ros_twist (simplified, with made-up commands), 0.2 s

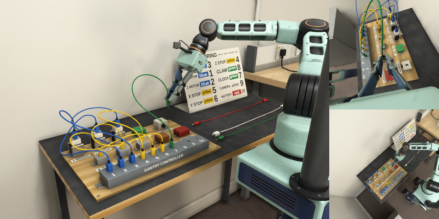R 478 95 175, -1 61 -79, 100 3 0, 13. Base. Camera -309 676 514, 76 -53 -37, -58 -82 -1

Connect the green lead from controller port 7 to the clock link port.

twist: {linear: {x: -0.023, y: 0.103, z: -0.203}, angular: {x: 0.00, y: 0.00, z: 0.00}}
gripper: {position: 0.000}
cmd_vel: {linear: {x: 0.000, y: 0.000}, angular: {z: 0.00}}
